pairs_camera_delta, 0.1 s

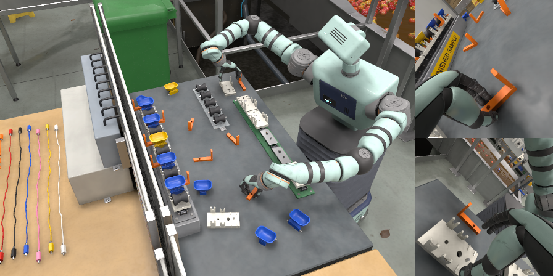R 104 -288 1748, 2 73 68, 96 -19 18, 69, tips 13 -2 104, 17 80 105, 3 80 105. L 161 200 1312, 2 73 68, 79 40 -46, 20, tips 13 -24 105, 18 -57 105, 3 -57 105. Base. Camera 1904, -2 -73 -68

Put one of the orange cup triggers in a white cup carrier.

R: position x=+0 y=+0 z=+0 grip=+1 thumb thumb_x=+0 thumb_y=+0 thumb_z=+0 index index_x=+0 index_y=+0 index_z=+0 middle middle_x=+0 middle_y=+0 middle_z=+0 | L: position x=+0 y=+0 z=+1 grip=-9 thumb thumb_x=+0 thumb_y=-5 thumb_z=+0 index index_x=+0 index_y=+5 index_z=+0 middle middle_x=+0 middle_y=+5 middle_z=+0 | base forward=+0 left=+0 turn_left=+0.0
